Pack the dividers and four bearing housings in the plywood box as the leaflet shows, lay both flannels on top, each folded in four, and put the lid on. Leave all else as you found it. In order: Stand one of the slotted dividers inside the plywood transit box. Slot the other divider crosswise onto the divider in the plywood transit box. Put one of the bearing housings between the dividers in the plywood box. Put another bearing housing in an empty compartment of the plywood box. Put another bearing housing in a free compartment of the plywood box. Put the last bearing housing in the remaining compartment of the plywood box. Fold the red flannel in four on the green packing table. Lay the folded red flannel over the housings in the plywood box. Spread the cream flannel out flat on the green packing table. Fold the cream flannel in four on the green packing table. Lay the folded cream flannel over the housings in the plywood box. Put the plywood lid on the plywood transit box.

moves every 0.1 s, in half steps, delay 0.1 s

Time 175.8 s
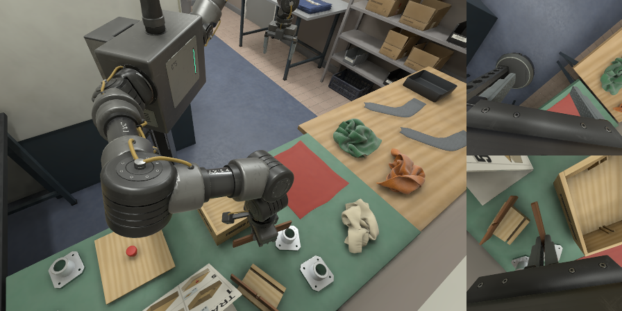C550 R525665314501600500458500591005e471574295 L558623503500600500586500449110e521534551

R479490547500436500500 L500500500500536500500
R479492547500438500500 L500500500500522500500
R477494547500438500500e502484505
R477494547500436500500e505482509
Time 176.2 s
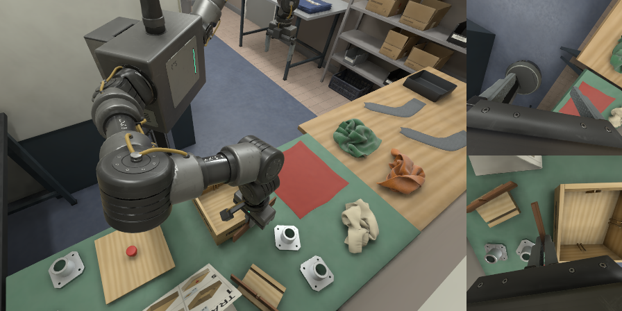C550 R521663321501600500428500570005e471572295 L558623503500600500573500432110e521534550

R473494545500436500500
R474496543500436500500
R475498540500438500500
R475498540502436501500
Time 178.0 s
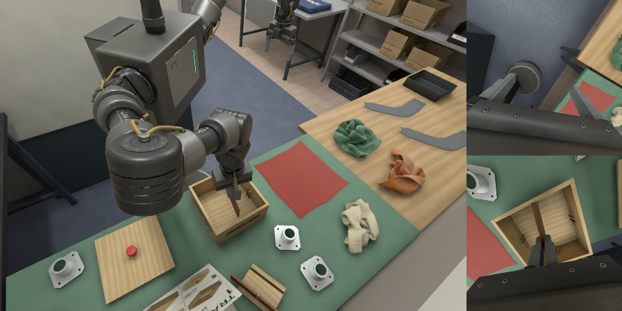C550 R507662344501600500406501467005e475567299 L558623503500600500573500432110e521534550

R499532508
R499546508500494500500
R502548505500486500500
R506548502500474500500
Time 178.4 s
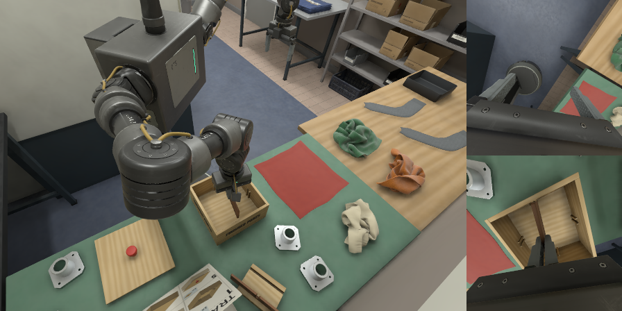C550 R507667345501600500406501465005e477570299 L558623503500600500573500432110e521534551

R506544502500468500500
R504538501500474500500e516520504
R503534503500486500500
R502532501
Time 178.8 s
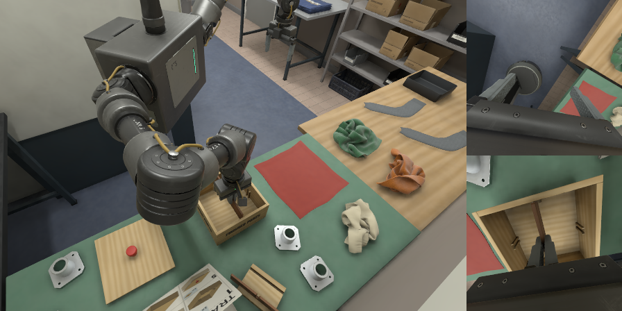C550 R508676345500600500414500449005e481577300 L558623503500600500573500432110e521534551

R499538502
R500546500
R500554500
R500548500
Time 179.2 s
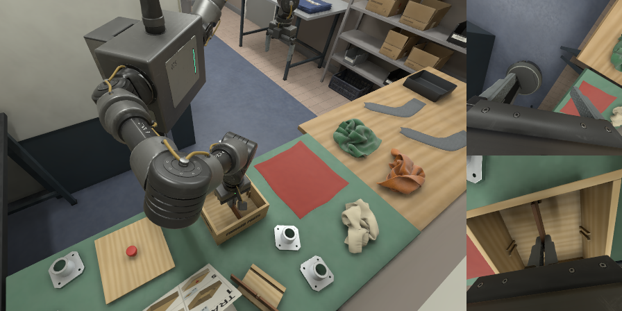C550 R508685346500600500414500448005e484583300 L558623503500600500573500432110e521534551

R500536500
R499520502
R500508500
hold
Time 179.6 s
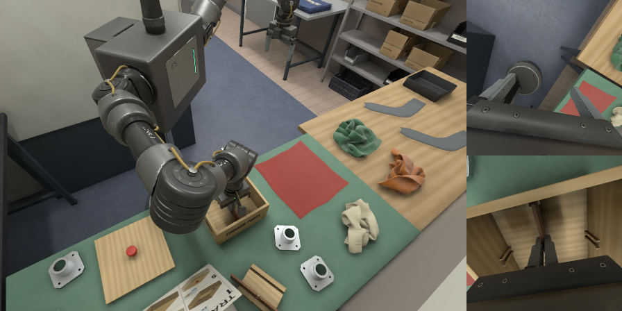C550 R508689346500600500414500448005e485587300 L558623503500600500573500432110e521534550

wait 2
L500500500
L500500504
L501498509499498497500
L501498518499496497500
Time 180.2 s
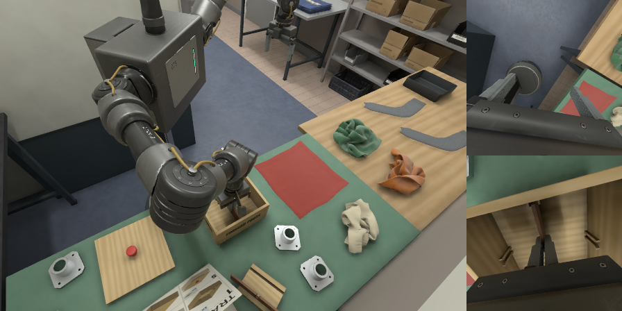C550 R508689346500600500414500448005e485587300 L558623503500600500573500432110e521534551

L502498527497494497500
L501498535497492497500
L503498540495490496500e469510539
L501500546493490497500e464512541
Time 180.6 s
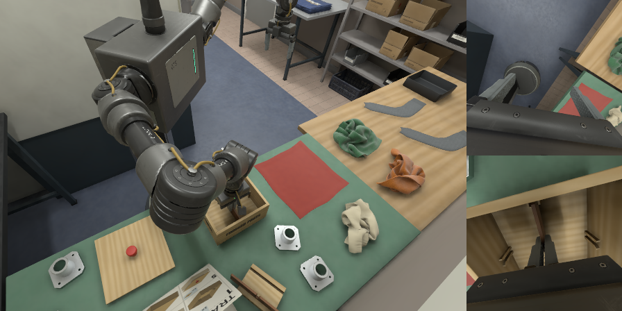C550 R508689345500600500414500448005e485587300 L558623508502600498576497435110e517537557

L499502551491490496500e457516547
L495506554491488496500e457526554
L493512555491488496500e456532556
L491518555488488497500e454542559
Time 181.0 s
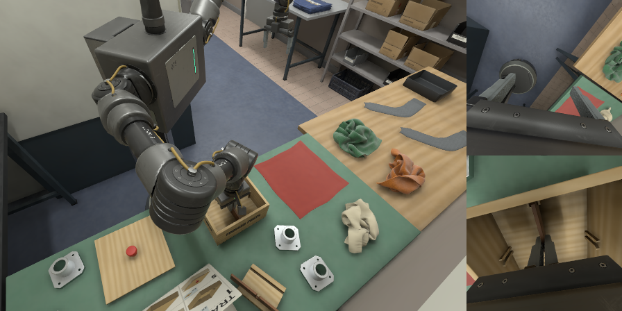C550 R508689345500600500414500448005e485587300 L558623518505600492580491441110e509541567

L488524551486490498500e454548561
L486532546484490498500e454558561
L484540539483492500500e459566559
L484548530481494499500e465576555
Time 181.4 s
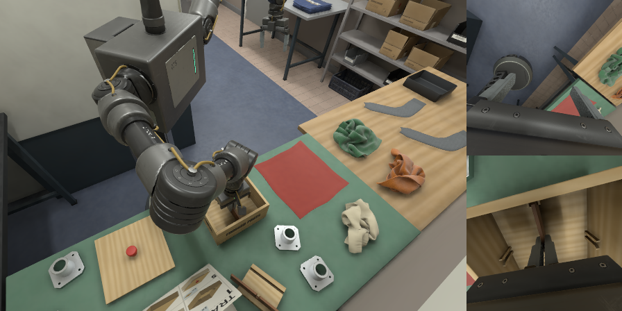C550 R508689345500600500414500448005e485587300 L556627526507598484583485447110e502548575

L484554517480498501500
L484560502478500502500
L484564487478504502500e491598537
L487566473478510502500e503602529
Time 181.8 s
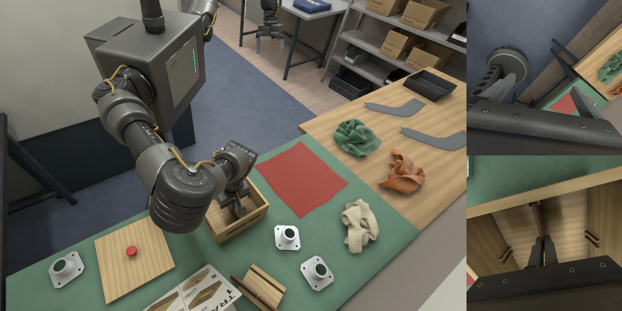C550 R508689345500600500414500448005e485587300 L553637530507595471585479451110e496563585

L489566459480514503500e514602523
L490564444480518503500e529598509
L492560430480522501500e538596502
L494556420483528500500e554590489
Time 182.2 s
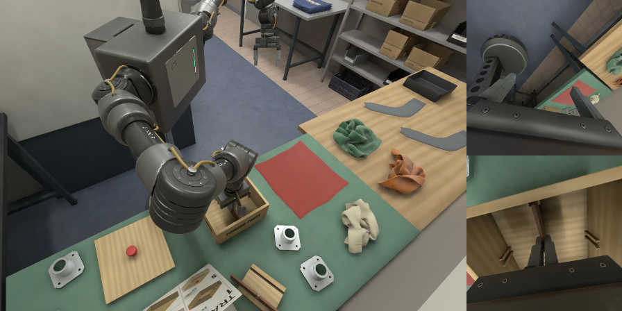C550 R508689346500600500414500448005e485587300 L550651522503590456580472447110e500587590

L497548412486532498500
Re499500502 L495542410488534497500e572568471
L494536407491538496500e577556464
L494528407494540493500e583538456
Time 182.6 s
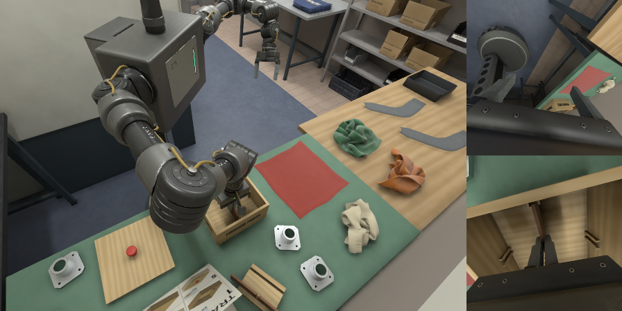C550 R508689345500600500414500448005e485587300 L550660506493585448568465435110e513600585

L494520413497542490500e585524450
L495516421502542490500e583508445
L495512431504542489500e582492442
L498508441510540487500e581480438
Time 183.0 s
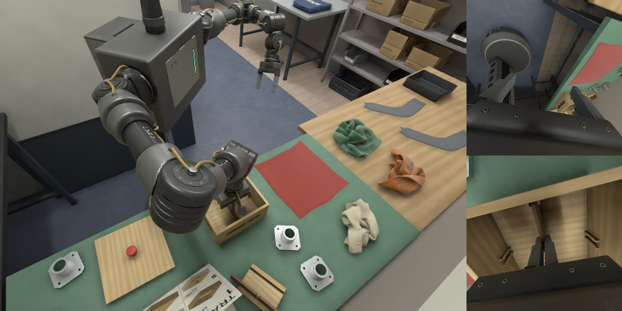C550 R508689345500600500414500448005e485587300 L549664492485585449549462421110e525603578

L501504451512540486500e571468436
L502502462515538484500e568458439
L506500474516536483500e556452443
L510496485518534481500e548442444
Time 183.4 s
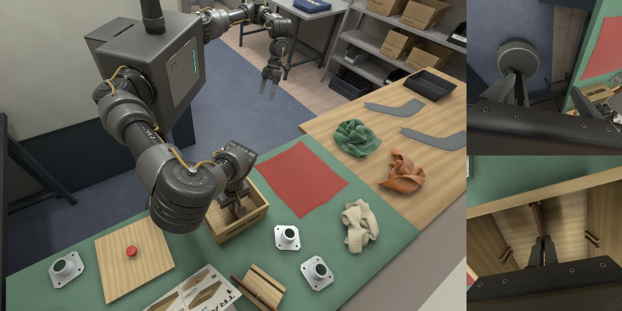C550 R508689345500600500414500448005e485587300 L549665482481590460523464409110e539598566

L514494493520530482500e542440444
L518492499520528482500e535436445
L519490506519524484500e526440452
L521486513519522484500e518436455
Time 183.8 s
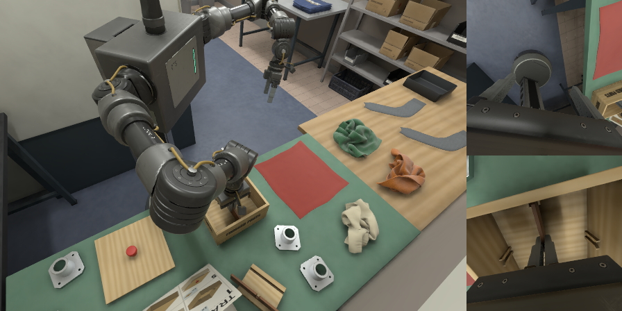C550 R508689345500600500414500448005e485587300 L551664480486596477498476403110e548584554

L523486518521520485500e515438458
L523484518519516484500e509442461
L523484518518514488500e506448468
L519484516515512489500e503454471
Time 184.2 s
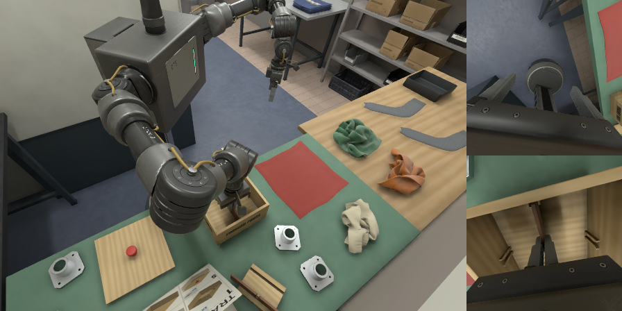C550 R508689345500600500414500448005e485587300 L555662483492599489485488402110e550576548

L517486516513510490500e500462478
L514488514510506491500e499470482
L511492511507504494500e498478488
L508494507505502498500
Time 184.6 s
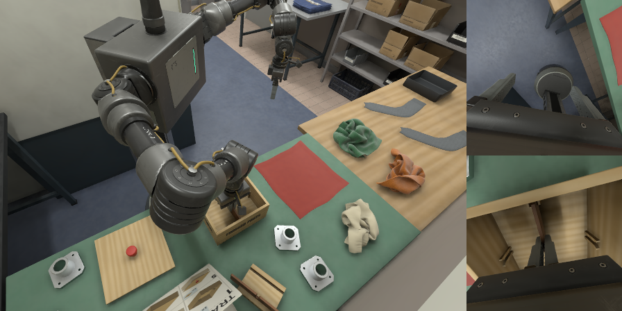C550 R508689345500600500414500448005e485587300 L558659486499600498478497402110e550569544

L505498504503502499500
hold
L500500500
hold
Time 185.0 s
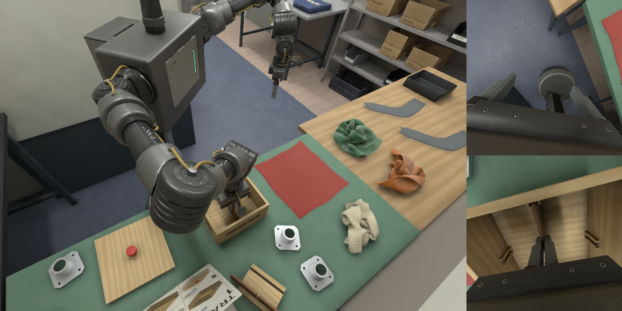C550 R508689345500600500414500448005e485587300 L559658487500600500477500403110e550567543

hold
R500502500500500500519
hold
hold
hold
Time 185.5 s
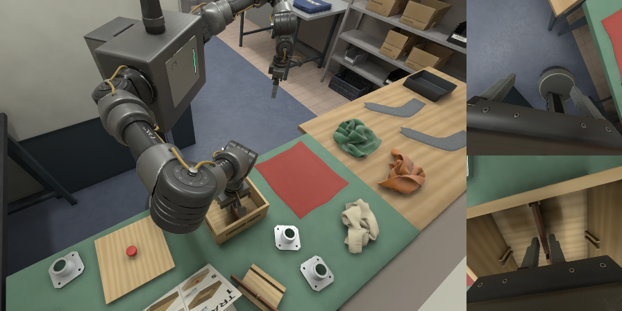C550 R508690345500600500414500448024e485587300 L559658487500600500477500403110e550567543

R500492500
R500474500
R500448500
R500418500e481436499
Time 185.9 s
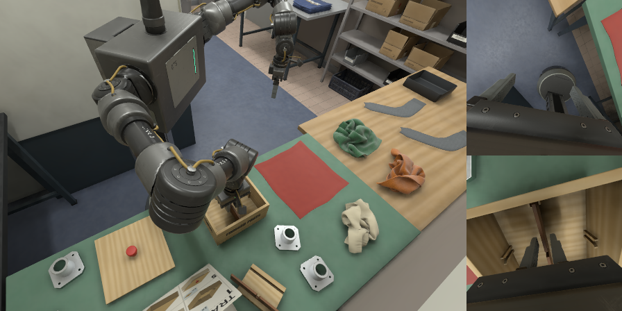C550 R508685345500600500414500448024e484584300 L559658487500600500477500403110e550567543

R502402494500506500504e471424497
R507410481500518500500e464434492
R513438467500536500500e462460487
R518470451502550501500e464484483
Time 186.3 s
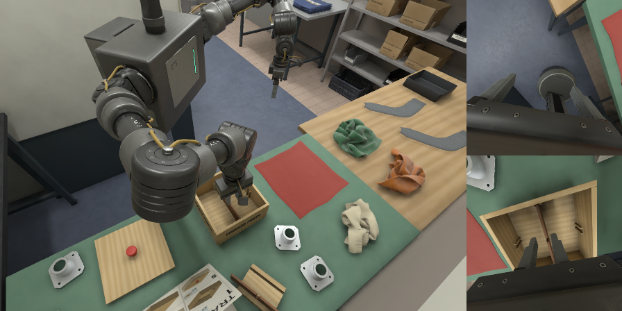C550 R509671344501600500411501454028e479574299 L559658487500600500477500403110e550567543

R522490444502560501500
R525498439499564502500
R525500439499566502500
R524500441500566500500
